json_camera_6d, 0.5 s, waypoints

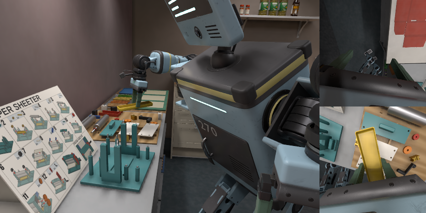R -121 -16 1136, -15 97 21, -45 -26 85, 49. L 184 172 265, -3 96 27, -95 -11 30, 110. Base. Camera 471, 3 -96 -27
{"right": {"position": [-0.121, -0.016, 1.136], "rotation": [-0.877, -0.035, -0.479, -0.455, -0.260, 0.852], "gripper": 0.049}, "left": {"position": [0.184, 0.172, 0.265], "rotation": [-0.323, 0.249, -0.913, -0.946, -0.113, 0.303], "gripper": 0.110}, "base": [0.000, 0.000, 0.000]}

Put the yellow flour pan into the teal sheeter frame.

{"right": {"position": [-0.147, -0.024, 1.003], "rotation": [-0.670, 0.037, -0.741, -0.732, -0.200, 0.651], "gripper": 0.047}, "left": {"position": [0.184, 0.172, 0.265], "rotation": [-0.323, 0.249, -0.913, -0.946, -0.114, 0.303], "gripper": 0.110}, "base": [0.000, 0.000, 0.000]}
